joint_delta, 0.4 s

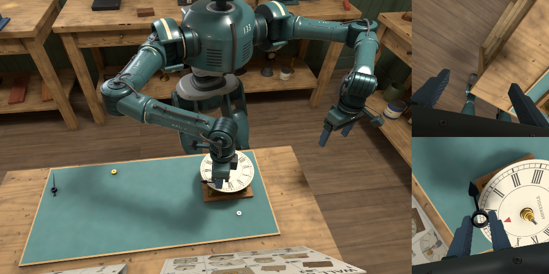R joints 94 41 -97 91 93 -86 -14, 505 -204 946, 0 -1 -100, -90 45 -1, 25. L joints 102 38 -100 86 -81 88 53, 520 197 994, 0 0 -100, 9 -100 0, 90. Torso joints 384. Base. Camera 916 -423 1632, -63 27 -73, 38 93 1

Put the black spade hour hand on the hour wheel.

R527464504609520492548475 L501499501499501502500500 T499 B500500500
